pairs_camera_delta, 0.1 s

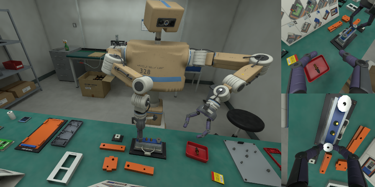R -7 232 688, -3 86 51, 14 51 -85, 22, tips 0 -20 146, 0 19 146. L 259 186 644, -62 78 2, -62 -51 59, 60, tips 0 38 146, 0 -38 147. Base. Camera 641, 3 -86 -51

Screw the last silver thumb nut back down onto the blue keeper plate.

R: position x=+1 y=-3 z=-1 rotation rx=+0.4 ry=-10.8 rz=-6.3 grip=+4 thumb thumb_x=+0 thumb_y=-3 thumb_z=+0 index index_x=+0 index_y=+3 index_z=+0 | L: position x=+0 y=+0 z=+0 grip=+1 thumb thumb_x=+0 thumb_y=+0 thumb_z=+0 index index_x=+0 index_y=+0 index_z=+0 | base forward=+0 left=+0 turn_left=+0.0
